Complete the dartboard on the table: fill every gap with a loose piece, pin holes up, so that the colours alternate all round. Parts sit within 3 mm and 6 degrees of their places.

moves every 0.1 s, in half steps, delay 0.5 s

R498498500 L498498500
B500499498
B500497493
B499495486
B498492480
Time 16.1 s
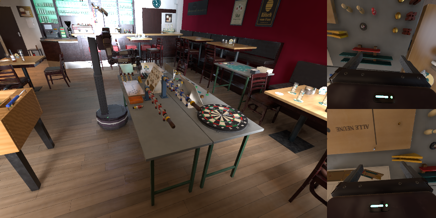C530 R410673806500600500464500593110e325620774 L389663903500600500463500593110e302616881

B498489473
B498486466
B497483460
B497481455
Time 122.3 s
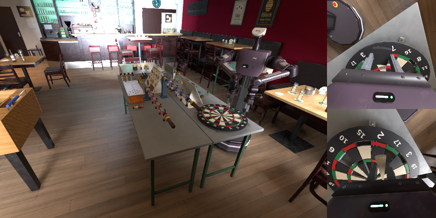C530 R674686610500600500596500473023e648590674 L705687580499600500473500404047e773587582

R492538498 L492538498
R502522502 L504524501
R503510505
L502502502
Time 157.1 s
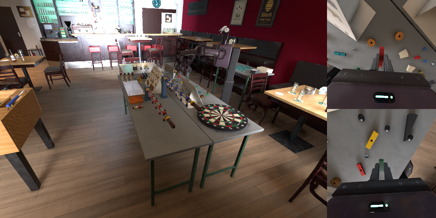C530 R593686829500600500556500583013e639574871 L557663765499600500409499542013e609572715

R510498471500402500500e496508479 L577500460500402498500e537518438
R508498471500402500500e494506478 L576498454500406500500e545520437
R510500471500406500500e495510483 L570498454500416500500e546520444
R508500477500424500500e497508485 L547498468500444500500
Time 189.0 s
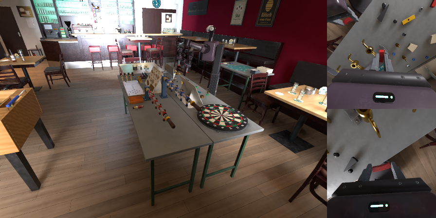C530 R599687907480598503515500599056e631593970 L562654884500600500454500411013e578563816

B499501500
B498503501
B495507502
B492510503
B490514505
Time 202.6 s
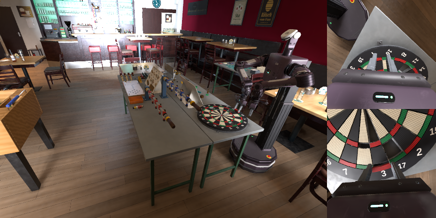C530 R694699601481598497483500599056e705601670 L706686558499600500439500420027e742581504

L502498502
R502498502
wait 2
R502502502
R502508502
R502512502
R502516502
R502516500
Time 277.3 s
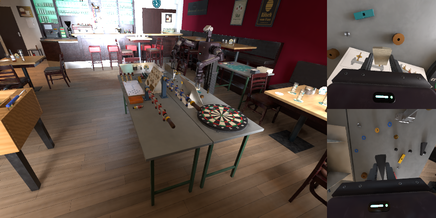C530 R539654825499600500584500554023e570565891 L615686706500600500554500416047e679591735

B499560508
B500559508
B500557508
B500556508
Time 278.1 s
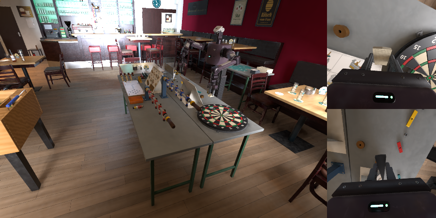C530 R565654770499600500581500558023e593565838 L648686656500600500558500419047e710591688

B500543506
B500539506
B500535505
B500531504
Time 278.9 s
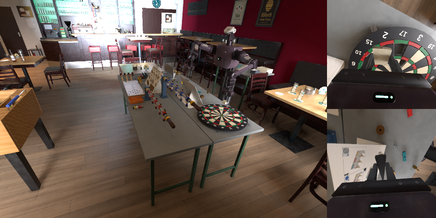C530 R586654731499600500579500562023e612565798 L673686620500600500561500421047e735591653

B500508502
hold
hold
hold
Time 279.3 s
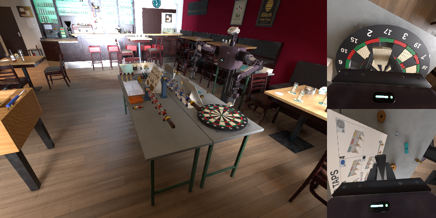C530 R592654720499600500578500562023e617565788 L680686609500600500562500422047e741591644

hold
hold
hold
hold
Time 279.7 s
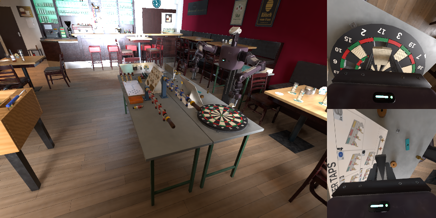C530 R594654717499600500578500563023e618565786 L682686607500600500563500422047e743591642

hold
hold
R517520516500492500500 L499518506
R533546527500484500500 L496540509
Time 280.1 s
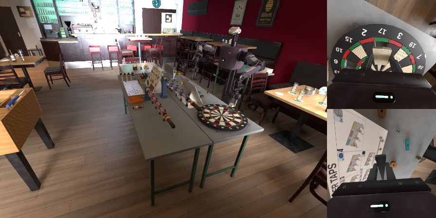C530 R594654717499600500578500563023e618565786 L682686607500600500562500422047e742591642

R539568532498482500500 L497548507
R533578529498484498500 L499546504
R521584520500490498500 L501534504
R509580508 L499520504
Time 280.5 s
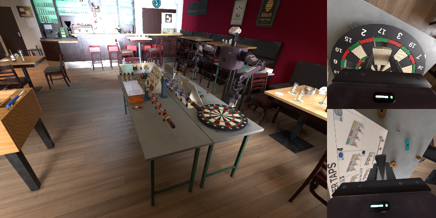C530 R595656718499600500576500565023e617566787 L682688607500600500563500422047e742592642

R504568503
R502554502e504526480
R499536504e503518486
R501520504
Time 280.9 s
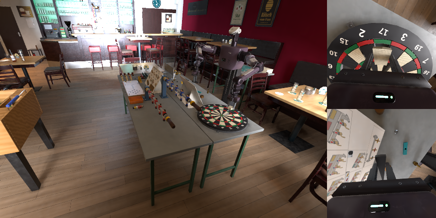C530 R602673723500600500569500573023e614573791 L681698608500600500562500422047e739596643

R502508502
L502498502
hold
hold
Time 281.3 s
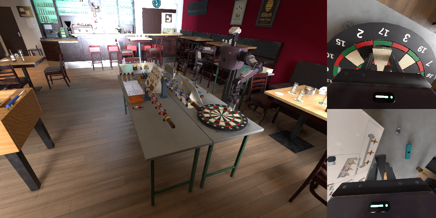C530 R602685723500600500569499573023e614580788 L681699608500600500562500422047e739597643

hold
hold
L501498504
hold
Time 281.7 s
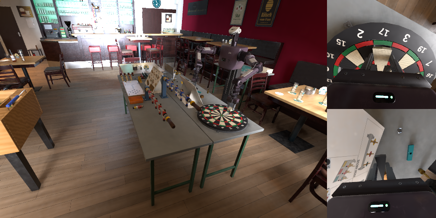C530 R602687723500600500569500573023e614581788 L681699608500600500562500422047e738597643

L501498504
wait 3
L502502502
L502508500
L502514502
L501516504
L501516504
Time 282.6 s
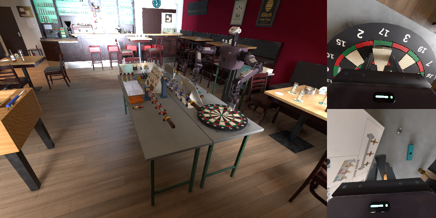C530 R602686723500600500569500573023e614581788 L681699608500600500562500422047e738597643

L502514502
L502508502
hold
hold
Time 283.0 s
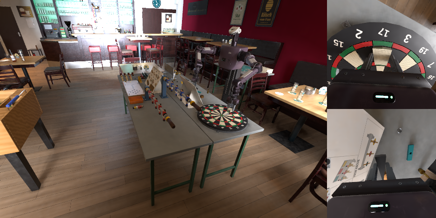C530 R602686723500600500569500573023e614581788 L682703608500600500562500422047e737598643

L502498502500498500511
hold
hold
hold
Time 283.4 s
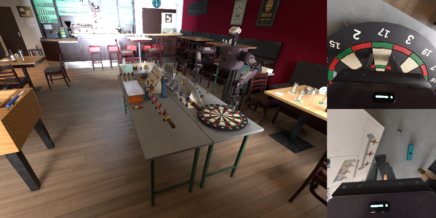C530 R602686723500600500569500573023e614581788 L681705608500600500562500422047e737599643

hold
hold
hold
hold
R499500518500518500500 L501476504500500500540
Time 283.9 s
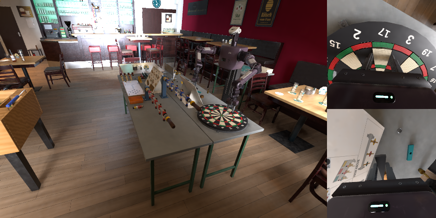C530 R602686723500600500569500573023e614581788 L681705608500600500563500422057e736599643

R495500534500540500500 L500450512500502500540
R489498555500566500500 L490424541500506500528
R487498569498584500500 L482412572500510500500
R486498571500584500500e489512565 L475434597500514500500e518474500
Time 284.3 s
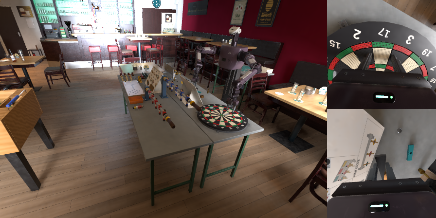C530 R602686723500600500570500572023e614581788 L682705608500600500563500422065e736599643

R491500559500570500500e492508543 L470466612500518500500e496486497
R494500531500542500500 L469488616500520500500
R498500512500518500500 L470498614500518500500
L469500616502518500500
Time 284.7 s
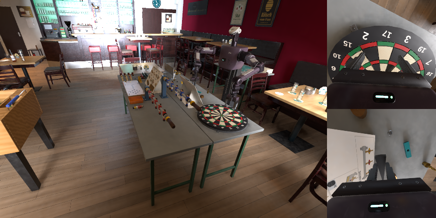C530 R600686733500600500594500534023e611583799 L679691615500600500560500420098e743594642

R502498502 L469500616502518500500
L469498618500518500500
L469498620500518500500e433500507
L469498618500518500500e422490511
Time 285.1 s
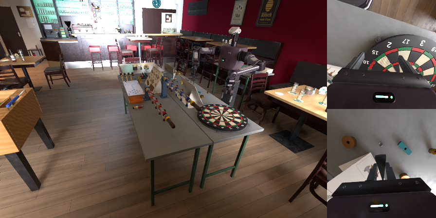C530 R598687741500600500600500499023e610585807 L673686640500600499548499412100e742592642

L467498616500518500500e413486518
L469500616502518498500e410490525
L472498615502518500500e410496533
L471498617500518500500e406500543
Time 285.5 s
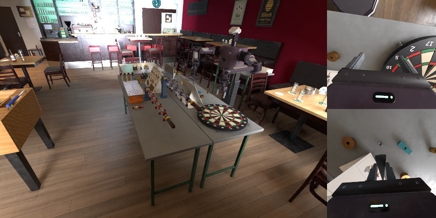C530 R598687741500600500600500499023e610584807 L665686669500600499534500406100e731594643

L469498616500520500500e400492556
L469498616500518500500e404494563
L472498611500516500500e418504564
L479498588502514500500e441508554
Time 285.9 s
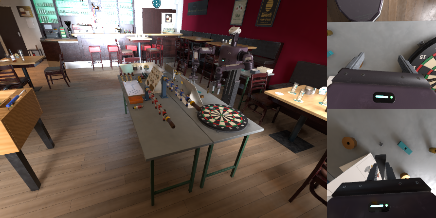C530 R598687741500600500600500499023e610584807 L658686691500600500522500403100e712592648

L487498559502510500500
L495500527
L500500508
hold
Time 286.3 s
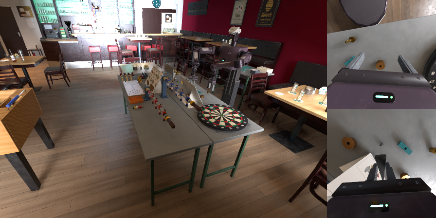C530 R598687741500600500600500499023e610585807 L651686716500600499509499400100e692591662

hold
hold
hold
L502498498
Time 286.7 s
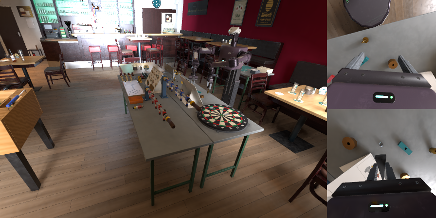C530 R598687741500600500600500499023e610584807 L649686724500600500504500400100e687592667

R502498498 L503500496
L503500496
hold
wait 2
B501501502
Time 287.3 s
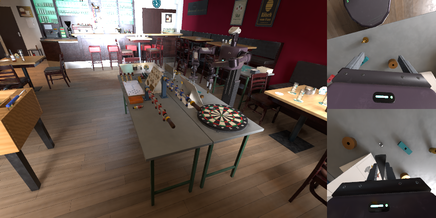C530 R598687741500600500600500499023e610584807 L649686724500600500504500400100e687592667

B503506510
B507513523
R505498495 B510520536
B513526546
B516532556
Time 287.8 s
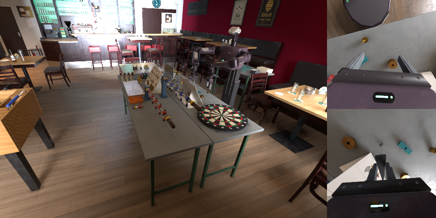C530 R598687741500600500600500499023e609584807 L649687724500600500504500400100e687592666

B518536564
B519539569
B519542573
B520543574
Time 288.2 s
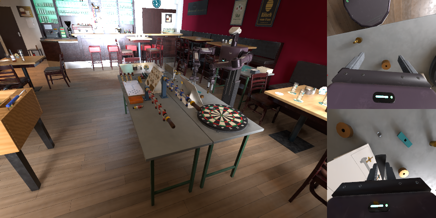C530 R603687719500600499600500510023e608585785 L655687707500600500514500401100e700592654

B520542574
B519540572
B517538567
B516534560
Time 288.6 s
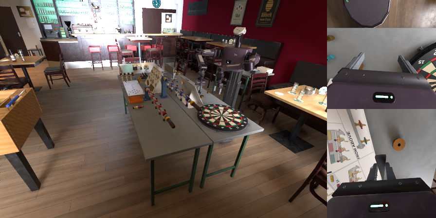C530 R620687675500600500595500530023e611584741 L673687674500600500535500406100e728592631

B514529551
B512523542
B509516530
B505509517
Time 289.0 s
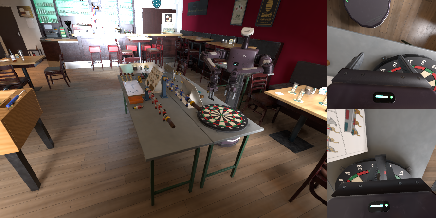C530 R644687638500600500588500548023e623584697 L697687648500600500553500415100e762592615

hold
L497498506498502500500
hold
hold
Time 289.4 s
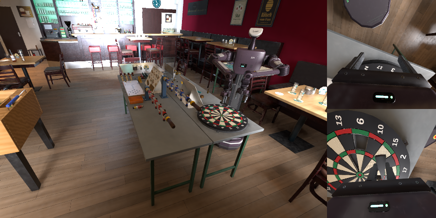C530 R667687614500600500580500561023e636584672 L718687631500600500565501424100e784592609

hold
hold
hold
hold
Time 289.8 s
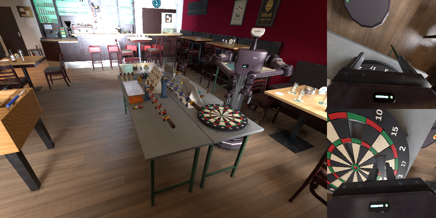C530 R669687612500600500579500562023e637584670 L720686630500600500565500424100e785592609

hold
hold
R481498492
R458498484
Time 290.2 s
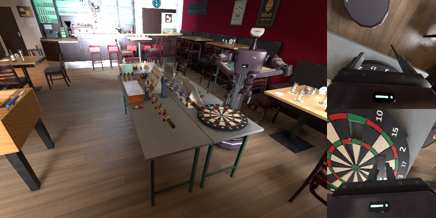C530 R669687611500600500578500562023e637584670 L720687630500600500565500424100e785592609

R428498472
R405502463
R400514460
R409530464
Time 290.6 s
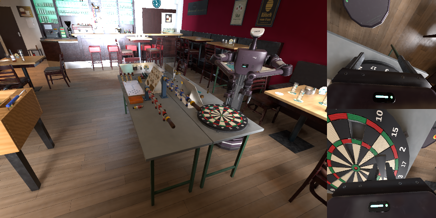C530 R668687611500600500578500562023e637584670 L720686630500600500565500424100e785592609

R439544476
R472548488
R494538499
R502522502500500502500
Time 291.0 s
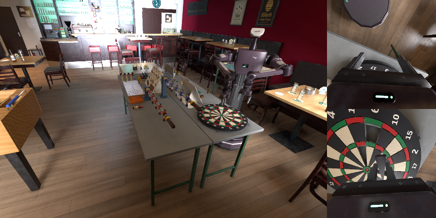C530 R649688603501600500578499562023e637586669 L720687630500600500565500424100e785592609

R504510503
hold
R502498502
hold
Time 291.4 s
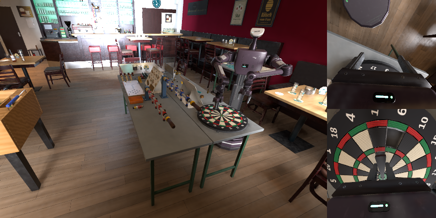C530 R639698599501600500578500562023e642593666 L720687630500600500565500424100e785592609

hold
R504500503
R504506503
R504512503
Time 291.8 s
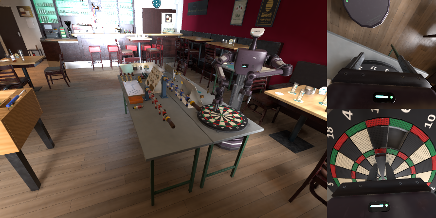C530 R639700599500600500578500562023e642594665 L720687630500600500565500424100e785592609

R504516503
R504518503
R502516502
hold
hold
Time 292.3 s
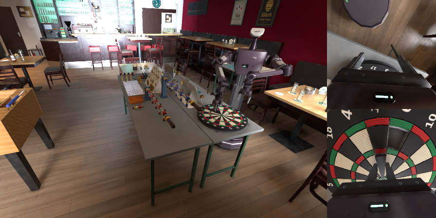C530 R640702599500600500578500562023e643595665 L720687630500600500565500424100e785592609

hold
hold
R504498503500498500511
hold
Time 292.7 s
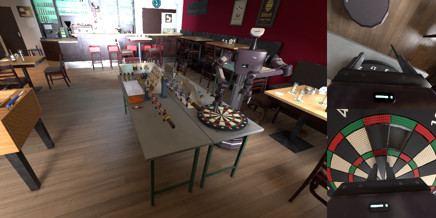C530 R640705599500600500578500562023e644597664 L720687630500600500565500424100e785592609

hold
R501498504
hold
hold
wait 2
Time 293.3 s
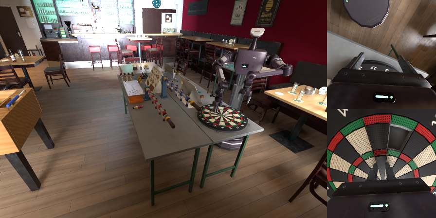C530 R640705599500600500578500563034e644597664 L720687630500600500565500424100e785592609

R502478502500500500533e503486494 L499498504500510500460
R500456508500496500500 L495498507500524500460
R488428532500478500500 L485498513500544500460
R474408558500458500500 L478500518500560500500
R462398582500442500500 L475498522500570500460
